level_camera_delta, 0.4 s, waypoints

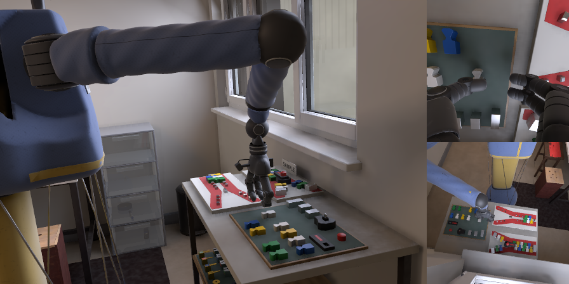R 128 490 1218, 0 100 1, -25 -1 97, 40, tips 0 -32 159, 15 30 161, -15 30 160. Camera 537, -2 21 98, 100 7 0

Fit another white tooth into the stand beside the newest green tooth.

R517506458499500501500t500499500i500500500m500500500
